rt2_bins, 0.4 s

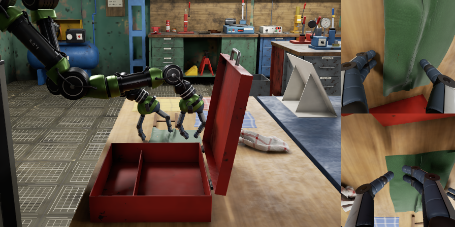R 721 -132 72, 0 0 -100, -100 0 0, 18, tips 0 -18 145, 12 17 147, -12 17 147. L 584 -4 36, 27 0 -96, 96 0 27, 96, tips 0 57 146, 12 -56 147, -12 -56 147. Base. Camera 671 -1552 545, -2 96 -27, 100 2 0

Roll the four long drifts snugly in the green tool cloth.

0 128 128 128 128 128 128 218 128 128 128 128 128 128 128 128 128 129 128 131 129 136 128 57 128 128 128 128 128 128 128 128 128 128 128 128
